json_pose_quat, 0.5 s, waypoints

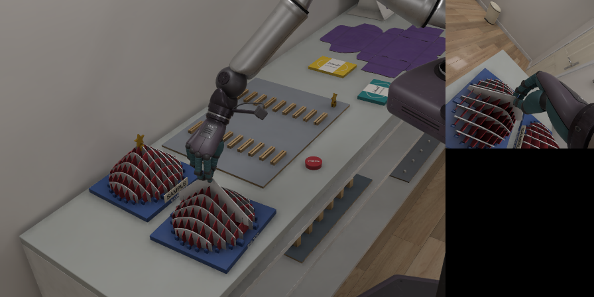R 311 574 174, 6 11 -99, -48 88 7, 0, tips 15 40 124, 24 54 125, 7 53 125, -10 42 60, -21 40 55. Base. Camera -657 1034 997, 73 -38 -57, -51 -86 -7
{"arm": {"position": [0.311, 0.574, 0.174], "rotation": [0.041, -0.244, 0.968, 0.045], "gripper": 0.000, "thumb": [0.015, 0.040, 0.124], "index": [0.024, 0.054, 0.125], "middle": [0.007, 0.053, 0.125], "ring": [-0.010, 0.042, 0.060], "little": [-0.021, 0.040, 0.055]}, "base": [0.000, 0.000, 0.000]}

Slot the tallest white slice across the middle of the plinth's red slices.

{"arm": {"position": [0.312, 0.574, 0.153], "rotation": [0.042, -0.244, 0.968, 0.046], "thumb": [0.016, 0.044, 0.123], "index": [0.023, 0.051, 0.124], "middle": [0.006, 0.051, 0.126], "ring": [-0.010, 0.041, 0.060]}}
